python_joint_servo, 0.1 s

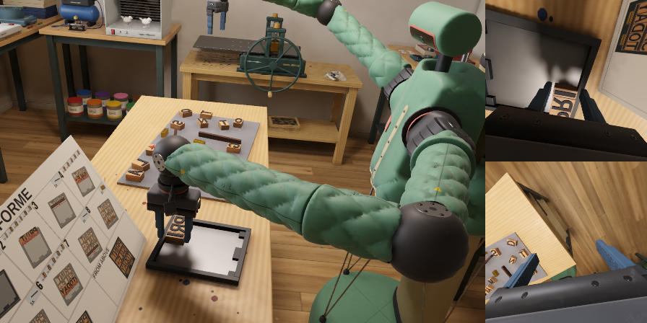R joints 123 52 -110 75 -72 101 -146, 857 -499 300, 0 0 -100, -22 -98 0, 110. L joints 119 74 -121 105 96 -85 119, 696 548 32, 0 0 -100, 100 0 0, 54. Torso joints 527. Base. Camera 456 1272 652, 11 -87 -48, -98 -17 8
right.servo_j([2.150, 0.903, -1.920, 1.311, -1.265, 1.768, -2.542])
right.gripper.move(0.110)
left.servo_j([2.070, 1.298, -2.105, 1.841, 1.680, -1.484, 2.077])
left.gripper.move(0.054)
torso.move(0.527)
base.move(0.000, 0.000, 0.000)

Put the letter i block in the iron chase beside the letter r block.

left.gripper.move(0.059)
